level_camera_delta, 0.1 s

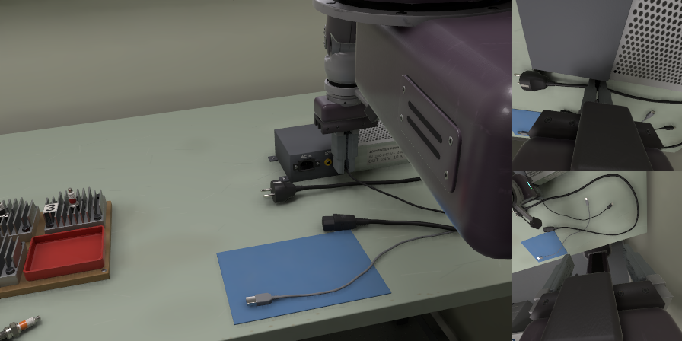R 339 176 702, 0 100 0, 100 0 8, 94. L 128 454 829, 0 100 0, 98 0 21, 8. Camera 494, -3 48 87, 100 6 0

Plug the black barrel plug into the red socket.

R500500500 L499500503500500500492
